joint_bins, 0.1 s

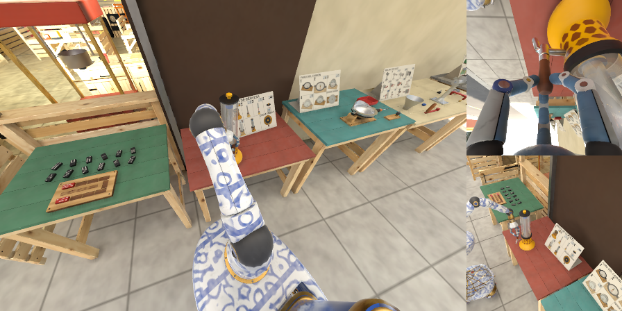R joints 8 49 -20 82 -14 48 36, 541 -299 206, -11 -42 -90, 69 -68 23, 21, tips 0 -17 145, 18 8 145, -17 9 146. Torso joints 571. Base. Camera 3 104 873, 54 -40 -74, -60 -80 0

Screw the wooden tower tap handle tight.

128 128 128 128 128 128 128 46 128 127 128 128 128 128 127 128 128 128 128 128 128
